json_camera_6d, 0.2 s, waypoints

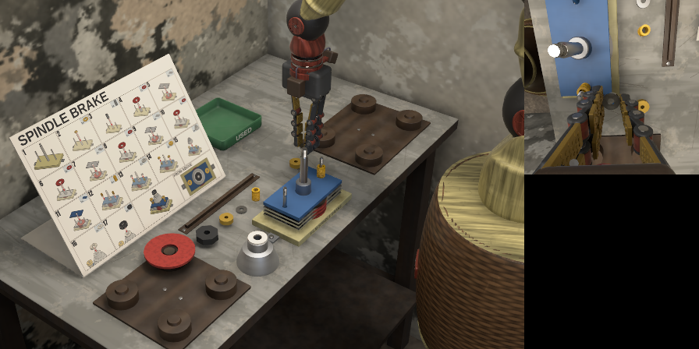R 91 -74 1716, 1 81 58, -80 -34 50, 21. Base. Camera 1072, -1 -81 -58
{"arm": {"position": [0.091, -0.074, 1.716], "rotation": [-0.605, 0.470, -0.642, -0.796, -0.344, 0.498], "gripper": 0.021}, "base": [0.000, 0.000, 0.000]}

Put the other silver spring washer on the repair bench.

{"arm": {"position": [0.060, -0.072, 1.756], "rotation": [-0.606, 0.470, -0.642, -0.796, -0.347, 0.496], "gripper": 0.015}, "base": [0.000, 0.000, 0.000]}
